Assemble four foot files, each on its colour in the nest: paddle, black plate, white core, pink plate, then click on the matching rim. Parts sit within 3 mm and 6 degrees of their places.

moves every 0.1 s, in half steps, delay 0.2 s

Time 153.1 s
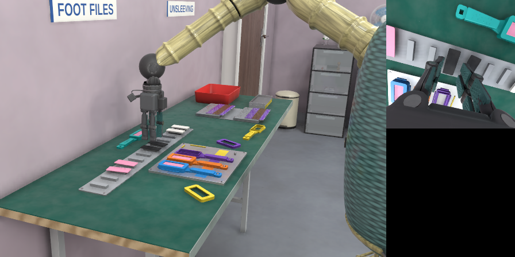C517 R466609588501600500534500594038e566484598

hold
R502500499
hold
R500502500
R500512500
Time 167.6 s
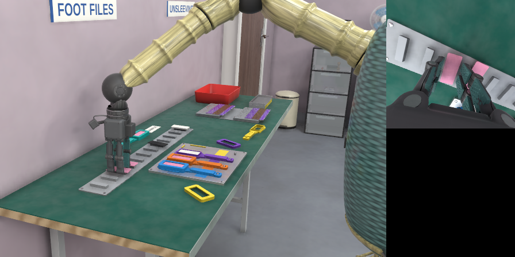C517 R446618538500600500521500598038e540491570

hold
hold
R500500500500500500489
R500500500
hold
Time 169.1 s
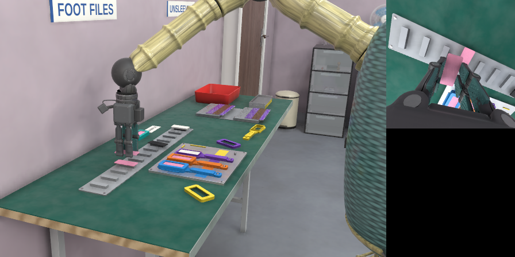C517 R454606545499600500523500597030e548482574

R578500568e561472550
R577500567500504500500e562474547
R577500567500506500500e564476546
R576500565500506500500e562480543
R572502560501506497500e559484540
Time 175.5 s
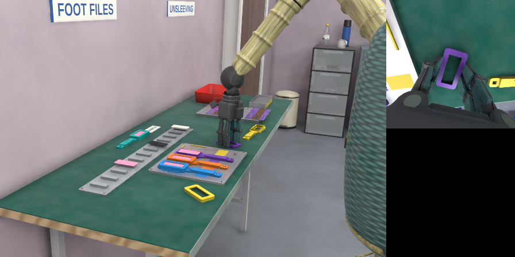C517 R535620612500600500572500570045e609467612

R490446491500492500500e532484499
R476438480500484500500e524482494
R452452460500480500500e489488485
R429470444500480500500e454496481
R419488435500482500500e433504477
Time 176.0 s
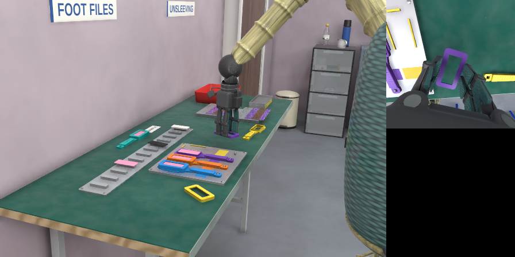C517 R531608609500600500566500575045e614463611

R417498436500482500500e429510478
R419500435498480501500
R419500435499480503500
R426502441499482503500
R435502446500482500500e444520483
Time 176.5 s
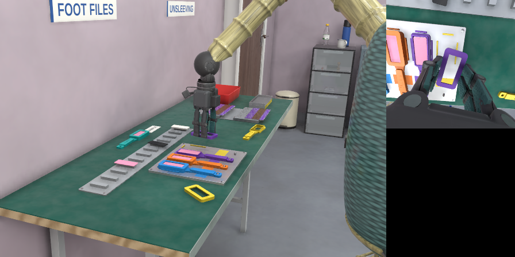C517 R510606592501600500551499586045e597464605

R446504456500482500500
R457510466499482503500
R473516479499486503500
R489518490
R499512498500498500500
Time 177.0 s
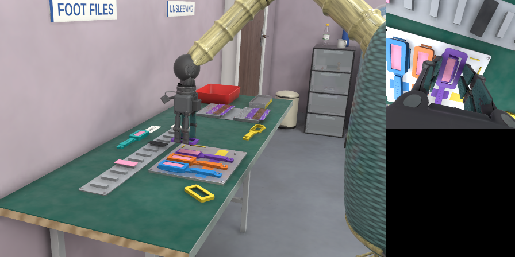C517 R494608580500600500535500594045e583469600

hold
hold
hold
R511508495
R523518492
R526522491
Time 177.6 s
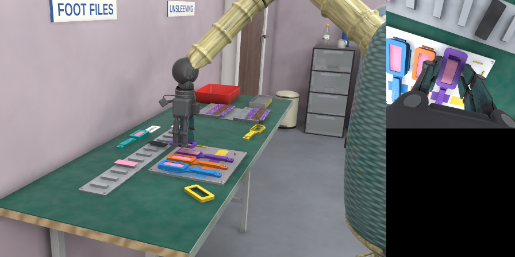C517 R494610579500600500534500594045e580470599

R521520493
R511516495
R504512498e498508505
R500512500e496510506
R500514500
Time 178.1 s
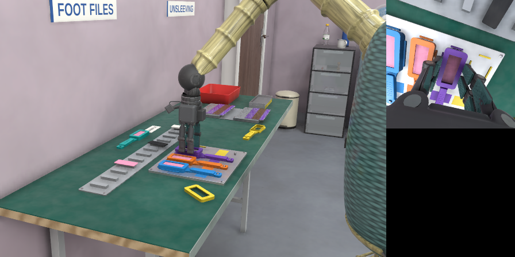C517 R499615578500600500534500594045e580470599

R499518498
R499526498
R500532500
R500538500
hold
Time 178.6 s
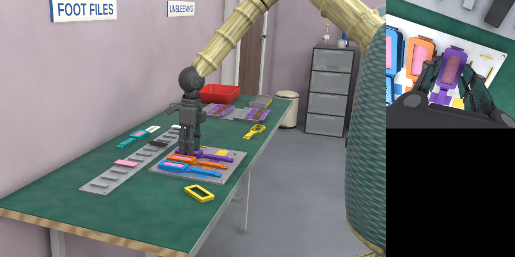C517 R499616578500600501534499594045e579471599

R500534500
R500522500
R500508500
R499500498
R499494498e507500506
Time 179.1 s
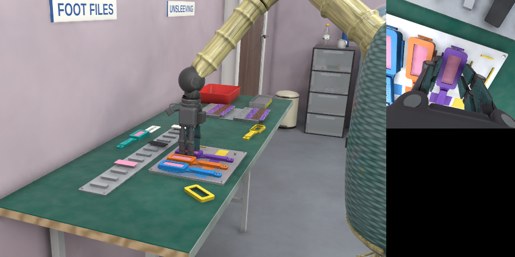C517 R499617578500600500534500594045e579471599

R499492498
hold
hold
hold
R500502500
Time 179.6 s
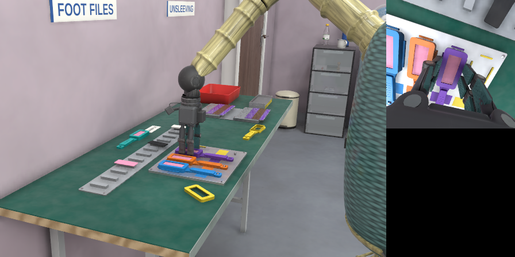C517 R499616577500600500534500594045e580471599

R500506500500500500510
R500506500500500500509
hold
hold
R502496499
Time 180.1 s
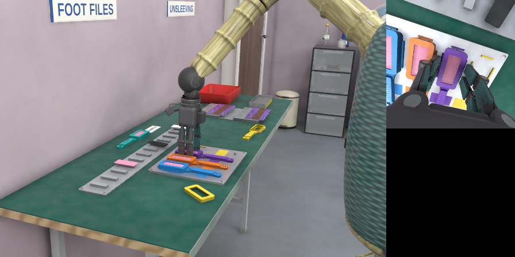C517 R499617578500600500534500594054e579471599

R500482500
R503464501500502500500
R515448513500512500500
R531444532500524500489e556464508
R554458559500540500500e571466517
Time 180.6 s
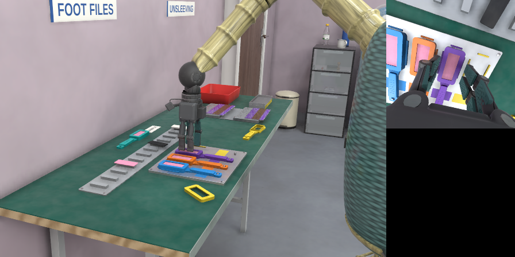C517 R500611578500600500535500594054e581469599

R577480582500552500500e576470519
R585494589500556500500e573474516
R586498591499558498500e570478515
R587500595499558498500e568480512
R589500594500558500500e565482509
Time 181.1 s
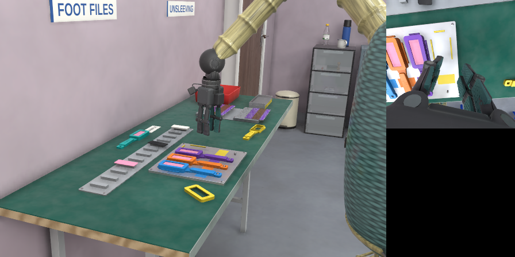C517 R518604597499600500571500570043e600460603

R588500592502558499500e562484508
R587500593501558497500e558488507
R587500593501558497500e553490505
R583500590502558499500e546490501
R574504579502558499500e532492499
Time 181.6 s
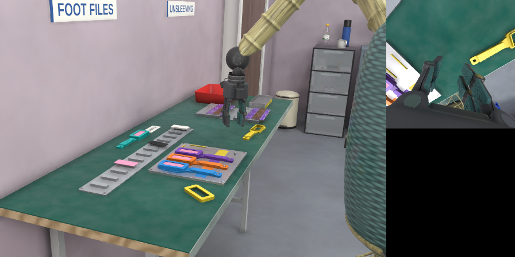C517 R542604623500600499598500522043e619456606

R562510567501558497500
R546522550501558497500
R528532534502554499500
R514532516502536499500
R504524505500516500500
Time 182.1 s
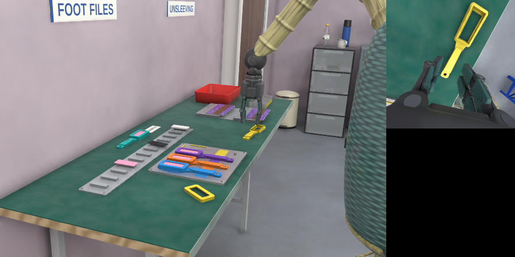C517 R559607641500600500595500468043e626455607

R500514500
Re497504503
R499500498502500499500
hold
hold
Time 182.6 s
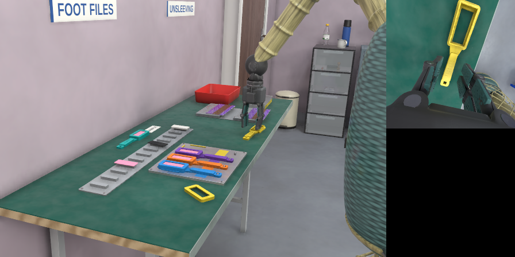C517 R560612642500600500590500456043e622457607

R499514498
R499528498e489518514
R497534499
R499530498
R499520498
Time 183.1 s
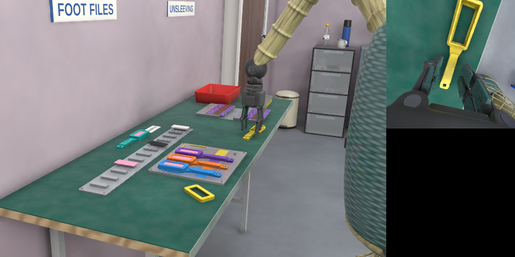C517 R560616642500600500590500456043e619458608

R501508497500498500460
R500500500500500500460
R500500500500500500460
R499500498500500500470
hold
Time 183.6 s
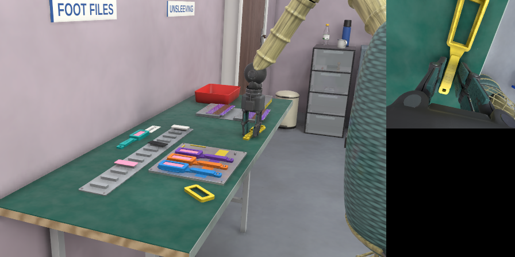C517 R560620642500600500590500457021e617461610

hold
R500496500
R500484500
R498466496500498500500
R495446489500484500500
R487436475500468500500e544472485
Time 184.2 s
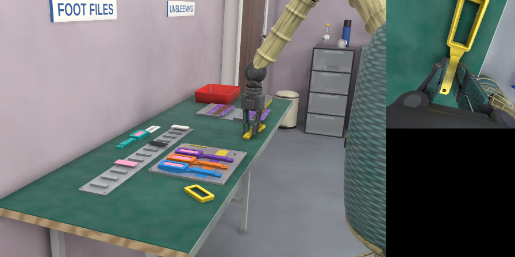C517 R559618642500600500590500457021e618460610

R470448446500452500500e529478485
R451466419500442500500e502484484
R440484404501436497500e479492487
R440494398499434498500
R439498396498434501500
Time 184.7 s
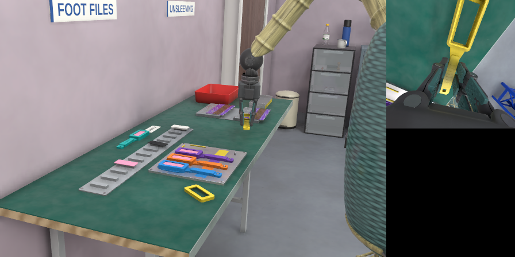C517 R551605628500600500600500496021e624454605

R439500396499434503500e460506493
R440500398500434500500e459510496
R443500405500436500500e461514500
R451504417498436501500
R458508429498434501500
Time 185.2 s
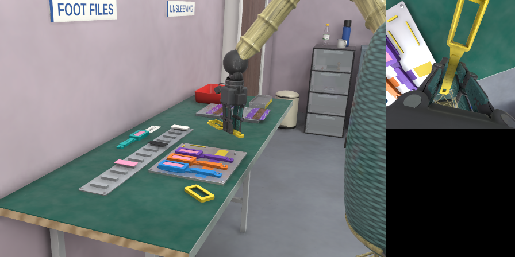C517 R535605601501600501583499555021e612454602

R467518445498434501500
R477526462498440501500e480536524
R490528482498460501500e488532523
R498524496498480501500e490520513
Re494508507
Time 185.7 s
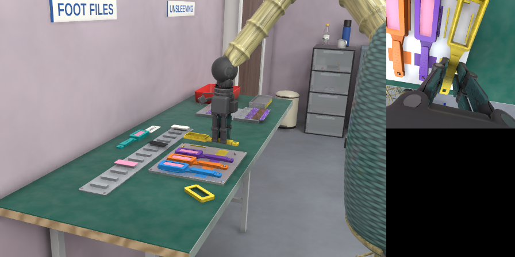C517 R526609585500600500539500592021e603460604

R499502498
hold
hold
hold
hold
R502510499
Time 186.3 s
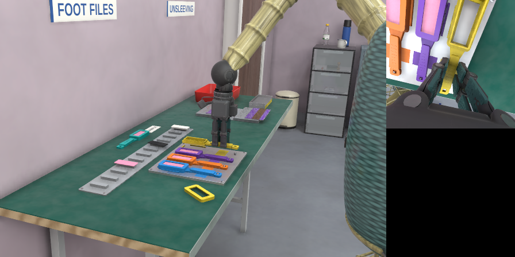C517 R526612585500600500534500594021e601463606

R502522499e487508499
R500526500e485510500
R500522500e485508500
R502514499503502501500e488504499
R499508498503500501513e493502499
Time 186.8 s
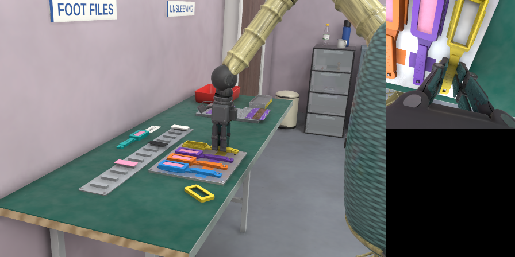C517 R526616585500600500534500594021e599464606

R499502498500500500500e497502499
hold
hold
R500496500
R500482500
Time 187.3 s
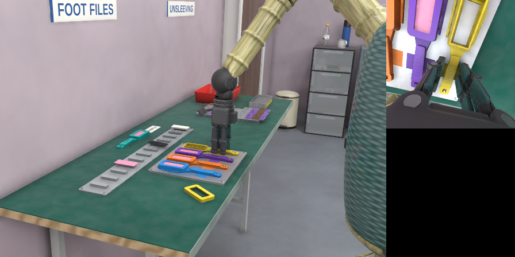C517 R526618585500600500535500594034e597465605

R496464500
R478450505500502500500
R455448511500504500506e510496502
R424464520500506500500e483514505
R403482527500506500500e455528502
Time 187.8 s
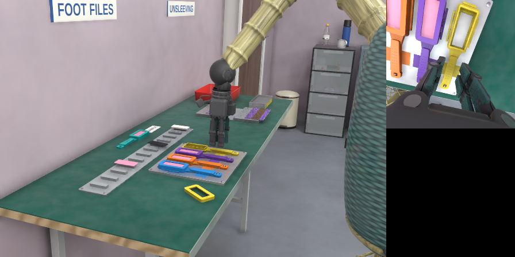C517 R523609586500600500536500593034e601462605

R395496529500506500500e441536500
R394498527e437540497
R396500528501504502500e436542493
R397500530501506502500e437542491
R400502526501506502500e436542489
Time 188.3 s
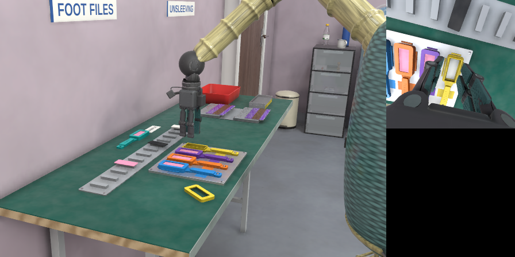C517 R496606594501600500540500592040e590470605

R410504524501506502500e441542489
R428512521501506502500
R445520515501504502500
R471526508501504502500
R492524501
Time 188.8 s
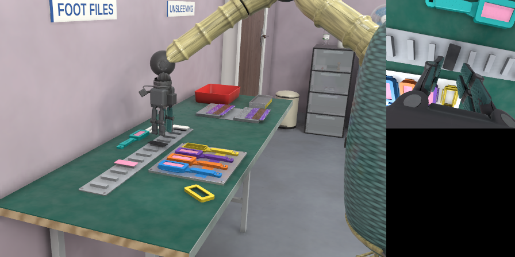C517 R473608600501600500545500589040e574482603

R500514500
hold
hold
hold
R500512500
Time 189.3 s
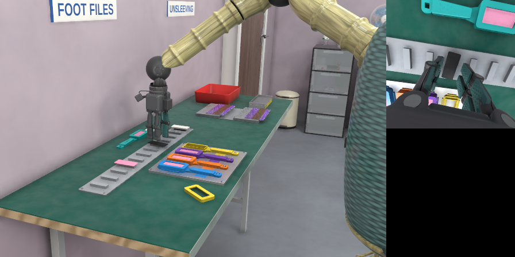C517 R470612601500600500546500589040e569485602

R500526500
R500530500
R500524500e493516505
R501516497
R501508497
